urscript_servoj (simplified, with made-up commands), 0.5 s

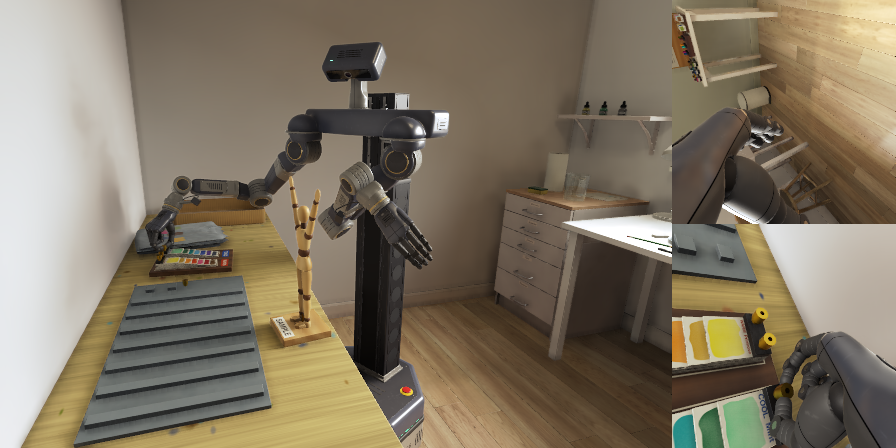R joints 79 53 -65 72 67 -67 -36, 502 -482 51, 0 0 -100, 97 25 0, 2, tips 16 35 106, 21 60 107, 6 44 69, -10 40 61, -21 39 55. L joints -69 45 81 135 -95 -94 -35, 200 341 186, -70 29 -65, -58 -76 29, 96, tips 15 12 123, 21 -106 124, 4 -106 125, -13 -107 122, -28 -104 102. Torso joints 516. Base. Camera 1057 883 533, -70 -66 -27, -69 72 1
right: servoj([1.3713, 0.9201, -1.1302, 1.2484, 1.1776, -1.1620, -0.6300])
right: rq_move(251)
right: set_thumb([0.016, 0.035, 0.106])
right: set_index([0.021, 0.060, 0.107])
right: set_middle([0.006, 0.044, 0.069])
right: set_ring([-0.010, 0.040, 0.061])
right: set_little([-0.021, 0.039, 0.055])
left: servoj([-1.2019, 0.7891, 1.4115, 2.3562, -1.6592, -1.6333, -0.6142])
left: rq_move(0)
left: set_thumb([0.015, 0.012, 0.123])
left: set_index([0.021, -0.106, 0.124])
left: set_middle([0.004, -0.106, 0.125])
left: set_ring([-0.013, -0.107, 0.122])
left: set_little([-0.028, -0.104, 0.102])
set_torso([0.516])
set_base([0.000, 0.000, 0.0000])

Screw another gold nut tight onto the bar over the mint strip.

right: servoj([1.2968, 0.7643, -1.1630, 1.5230, 0.3188, -1.3042, 0.6668])
right: rq_move(255)
right: set_thumb([0.020, 0.040, 0.103])
right: set_index([0.020, 0.054, 0.105])
right: set_middle([0.006, 0.044, 0.063])
right: set_ring([-0.010, 0.041, 0.057])
right: set_little([-0.021, 0.040, 0.053])
left: servoj([-1.2000, 0.7904, 1.4091, 2.3545, -1.6613, -1.6336, -0.6149])
set_base([0.000, 0.000, -0.0002])
